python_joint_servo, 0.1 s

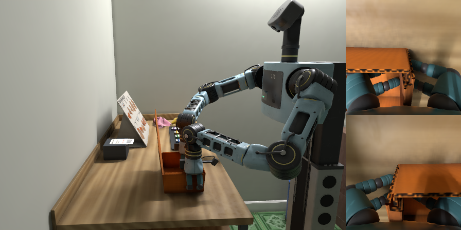R joints 71 18 -97 82 73 -75 -24, 461 -33 -4, 0 1 -100, -3 100 1, 28, tips 19 -22 109, 19 22 109, -19 23 109, -19 -22 109. L joints 31 32 -43 98 44 -99 -47, 454 179 5, 1 0 -100, -3 100 0, 11, tips 19 15 106, 19 -13 105, -19 -13 105, -19 14 105. Torso joints 754. Base. Camera 555 1059 490, -3 -98 -22, -100 3 -1
right.servo_j([1.237, 0.312, -1.690, 1.429, 1.279, -1.308, -0.427])
right.gripper.move(0.028)
right.move_thumb(0.019, -0.022, 0.109)
right.move_index(0.019, 0.022, 0.109)
right.move_middle(-0.019, 0.023, 0.109)
right.move_ring(-0.019, -0.022, 0.109)
left.servo_j([0.540, 0.556, -0.757, 1.713, 0.759, -1.733, -0.815])
left.gripper.move(0.011)
left.move_thumb(0.019, 0.015, 0.106)
left.move_index(0.019, -0.013, 0.105)
left.move_middle(-0.019, -0.013, 0.105)
left.move_ring(-0.019, 0.014, 0.105)
torso.move(0.754)
base.move(0.000, 0.000, 0.000)

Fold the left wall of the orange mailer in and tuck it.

right.servo_j([1.228, 0.299, -1.700, 1.408, 1.273, -1.306, -0.429])
right.gripper.move(0.037)
right.move_thumb(0.019, -0.022, 0.108)
right.move_index(0.019, 0.032, 0.116)
right.move_middle(-0.019, 0.023, 0.111)
left.servo_j([0.541, 0.554, -0.758, 1.696, 0.762, -1.726, -0.826])
left.gripper.move(0.000)
left.move_thumb(0.019, 0.007, 0.101)
left.move_index(0.019, -0.007, 0.105)
left.move_middle(-0.019, -0.006, 0.104)
left.move_ring(-0.019, 0.006, 0.103)
torso.move(0.753)
